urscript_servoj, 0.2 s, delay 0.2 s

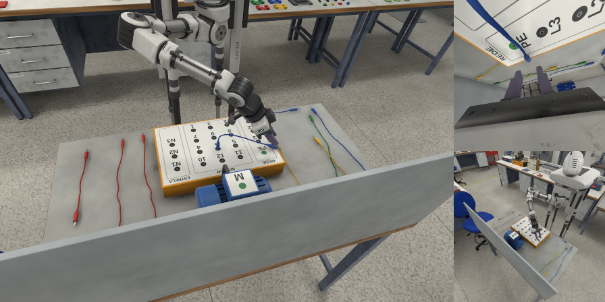R joints 61 106 -99 115 121 -44 146, 716 92 115, 15 56 -82, -97 25 0, 30. Torso joints 603. Base. Camera 1271 -270 746, -63 23 -74, 29 96 5
servoj([1.0622, 1.8572, -1.7203, 2.0121, 2.1101, -0.7713, 2.5473])
rq_move(186)
set_torso([0.603])
set_base([0.000, 0.000, 0.0000])

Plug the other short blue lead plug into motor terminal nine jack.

servoj([1.0229, 1.8593, -1.7681, 2.0030, 2.0655, -0.7705, 2.5587])
rq_move(200)
